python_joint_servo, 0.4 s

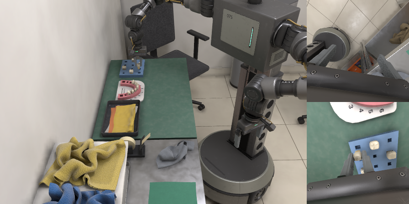R joints 89 81 -115 102 -65 -5 -123, 359 -575 87, 0 0 -100, 79 -61 0, 21. L joints 100 52 -120 132 -69 -9 -112, 379 328 148, 0 -1 -100, 99 -14 0, 108. Torso joints 763. Base. Camera 1190 850 1096, -42 -65 -63, -82 58 -5
right.servo_j([1.557, 1.419, -2.007, 1.776, -1.127, -0.093, -2.149])
right.gripper.move(0.021)
left.servo_j([1.748, 0.902, -2.087, 2.297, -1.208, -0.156, -1.948])
left.gripper.move(0.108)
torso.move(0.763)
base.move(0.000, 0.000, 0.000)

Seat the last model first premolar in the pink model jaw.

right.servo_j([1.593, 1.435, -1.977, 1.799, -1.193, -0.085, -2.138])
right.gripper.move(0.000)
